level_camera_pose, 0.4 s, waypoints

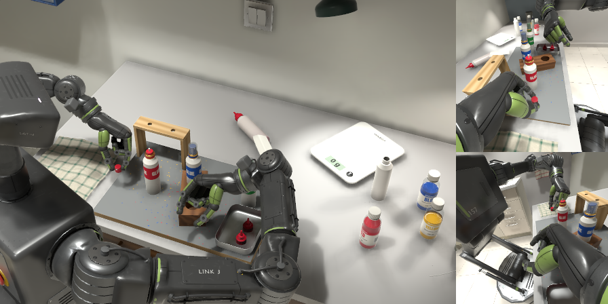R -84 1068 962, -54 63 -56, -74 -4 67, 23, tips 16 20 124, 15 74 126, 6 43 74, -10 40 66, -21 39 59. L -276 1097 1158, 4 86 -51, -100 0 -8, 3, tips 15 -34 124, 16 -61 126, 7 -43 69, -10 -40 60, -21 -40 55. Base. Camera 1187, 0 67 74, 100 0 0
R479767490446563444426496567023t500500500i500500500m500500500r500500500l500500500 L431774539504586449400500492003t500500500i500500500m500500500r500500500l500500500 B500500500

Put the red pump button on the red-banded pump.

Rr500499499l500500499 L443755540502587451400499492000t500494499i501506499m500500497r500500499l500499498
